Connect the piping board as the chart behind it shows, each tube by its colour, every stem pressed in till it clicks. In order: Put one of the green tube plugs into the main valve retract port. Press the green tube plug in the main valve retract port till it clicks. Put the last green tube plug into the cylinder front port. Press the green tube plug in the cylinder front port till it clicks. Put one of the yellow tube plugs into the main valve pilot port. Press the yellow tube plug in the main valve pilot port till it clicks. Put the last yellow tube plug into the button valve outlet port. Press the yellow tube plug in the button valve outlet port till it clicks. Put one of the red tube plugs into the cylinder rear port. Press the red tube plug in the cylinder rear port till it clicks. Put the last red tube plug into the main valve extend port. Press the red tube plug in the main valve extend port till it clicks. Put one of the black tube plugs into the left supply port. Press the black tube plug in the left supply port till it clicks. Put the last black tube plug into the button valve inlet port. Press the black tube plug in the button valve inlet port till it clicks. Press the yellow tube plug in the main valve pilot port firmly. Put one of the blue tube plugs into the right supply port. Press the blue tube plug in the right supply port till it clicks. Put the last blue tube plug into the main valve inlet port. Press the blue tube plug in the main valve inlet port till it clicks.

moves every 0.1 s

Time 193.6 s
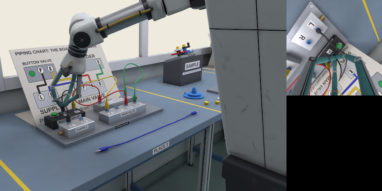C517 R430576473467592521423461551001t500502697i507506699m492506700e538481438

R503517498499500498500
hold
hold
R502517498499500498500
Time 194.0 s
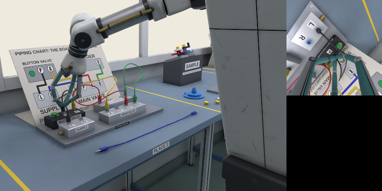C517 R430576473467592522424460551002t500502697i507506699m492506700e539481438

hold
hold
hold
R500497499t500509496i481487492m521486490
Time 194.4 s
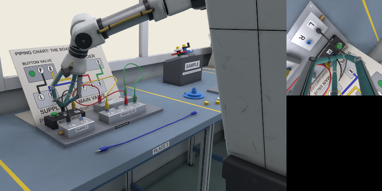C517 R430576473466592522424460551002t500502697i507506699m492506700e539481438

R502494498t500497499i492493496m509493494
R502490497t500484502i504501500m496500498
R505486495t500480503i509505501m491504500
R510476492t500485502
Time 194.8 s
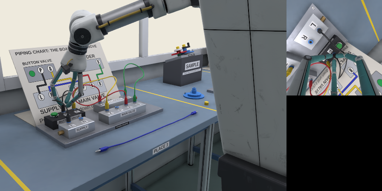C517 R431573472468593521423462551018t500484700i513508699m487507699e540480438

R517471490501501500500
R524467488500507499500e525478506
R528466488500513499500e525476505
R529470489500519499500
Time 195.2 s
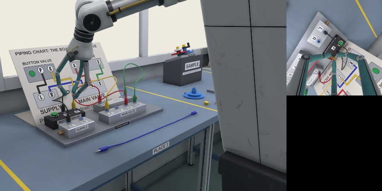C517 R439562469470593524428462558025t500481699i516509700m484509700e548473441

R529476490500522499500
R529482493500524499500
R530485495500524499500
R532489498500524500500
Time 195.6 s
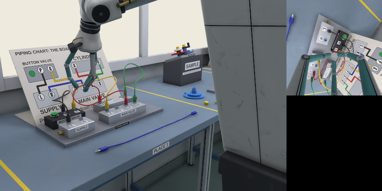C517 R448557468477593530444462574025t500481699i516509700m484509700e554468442

R532494500500524500500
R532502503499524499500e512499502
R531508506499524499500e509501502
R529519510500520499500e507508502
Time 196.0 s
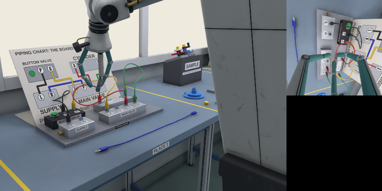C517 R461558470488593535469463588025t500481699i516509700m484509700e558468442

R526528514500515499500e509515502
R520533515500509499500e505518502
R512532514e503516501
R505526511
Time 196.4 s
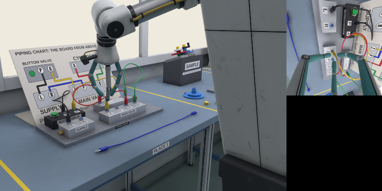C517 R467567475492593535478464591025t500481699i516509700m484509700e560472443

R501520508t500502500i497498500m503499500
R500513504i496498499m504498499
R500508501t500508498i489494496m511494496
Rt500501500i498499500m502499500
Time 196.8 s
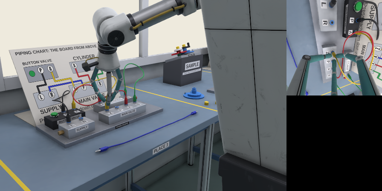C517 R468573477492593536478464591010t500487698i509506698m491505697e560475443

Rt500505498i494496498m506497498
Rt500498501i505502502m495503502
hold
Ri505503502
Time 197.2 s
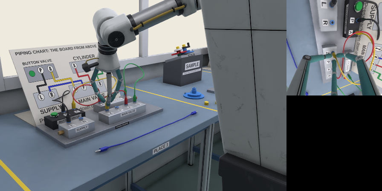C517 R468574477492593536478464591017t500485699i513507699m488507699e560476443

Ri501501501
Rt500504500i495498500m504498500
hold
Rt500504500i494497499m504497500
Rt500504500i499499499m504497500
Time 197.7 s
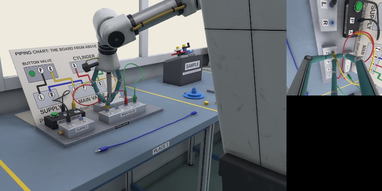C517 R468573477492593536478464591009t500489699i510506700m491505699e560476443

Rt500504500m504498500
Rt500504500m504498500
Rt500504500m501500500
R500501498t500504500i500501500
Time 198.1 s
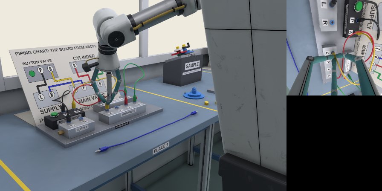C517 R468573477492593536478464591005t500494699i511506699m494504700e560476443

R499503498t500502499i495498499m506497498
R499506499t500506497i489494496m511493495
R500508499t500509495i484490493m516490492
R500510499t500512495i481489492m519489491
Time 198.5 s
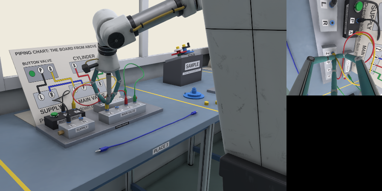C517 R467574477492593536478463590001t500497698i510506699m495503699e559476443

R501510499500500500500t500506498i488493495m513493495
R501511498t500503500i491496498m510494497
R501512499
R501513499
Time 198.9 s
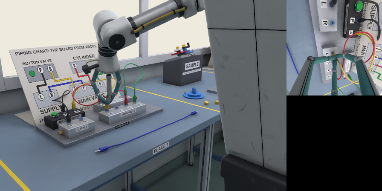C517 R467574477492593537479462590000t500499697i509505699m494505699e559477443

R501514499i491495497
R502514498
hold
hold
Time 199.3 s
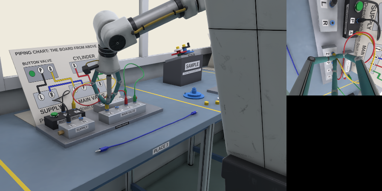C517 R467575477491592538479461590001t500499697i509506699m494506699e559477443

R502514499
hold
R503515498
hold
hold
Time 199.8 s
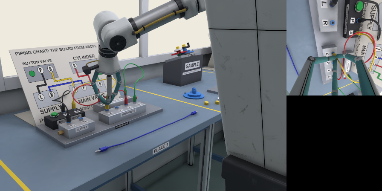C517 R467575477491592538479461590001t500500697i509506699m494506699e560478443

hold
hold
R503514498498500499500
R503515498
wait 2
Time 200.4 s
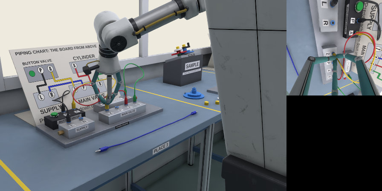C517 R468575477491592538479461590001t500500697i510506699m494507699e560478443

R502515499499500499500
hold
hold
R502511500
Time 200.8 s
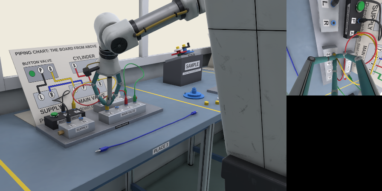C517 R468576476491592538479461589001t500499697i510506699m494506700e560478443

hold
hold
hold
R501497500t500499500i493495498m509493496
R502493500t500493501i498499499m501497498
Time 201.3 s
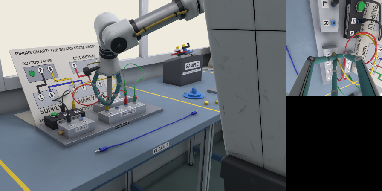C517 R468576477491592537478461590001t500498698i510505699m494505700e560478443

R502489499t500485502i504503500m493502499
R503485496t500485502i506505501m490506500
R505478488i506505501
R506473478499500500500
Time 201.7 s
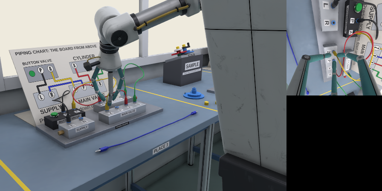C517 R469572476491593537478462590023t500482700i515509699m485509699e562476443

R510469465497502501500i501501500e514484501
R514470456493505502500e520482500
R515479458486510503500e521490500
R513487467478515505500e521496500
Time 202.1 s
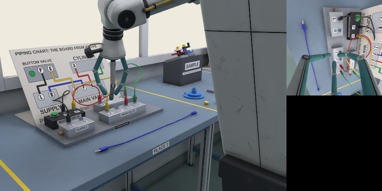C517 R472563463491595531484468593025t500481700i517510699m484510699e568471443

R511497475473519506500e522504500
R510502480471521508500e522507500
R509505481470521508500
R510507482470521508500
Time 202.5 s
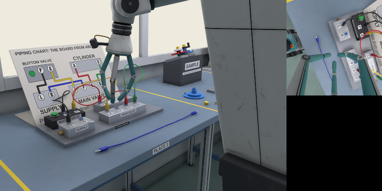C517 R476564453485599498511503599025t500481700i516510699m484510699e575472443

R509510482470521508500
R509512483470521509500
R509515484470521509500
R509516484470521509500
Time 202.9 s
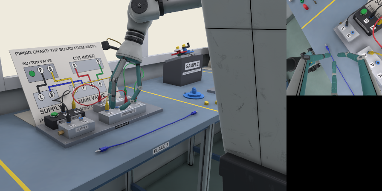C517 R478568445472591470532539587025t500481700i516510699m484510699e584478442

R508518485470521508500
R507520485471521508500
R506524484473520508500
R505527483476518507500
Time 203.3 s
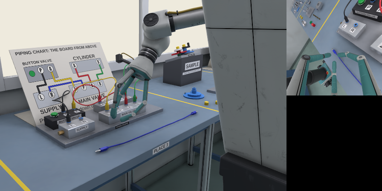C517 R479573440456576452544564563025t500481700i516510699m484510699e591487441

R502526485483512505500e506521496
R499523487490507503500e499515498
R497514491
R498507494
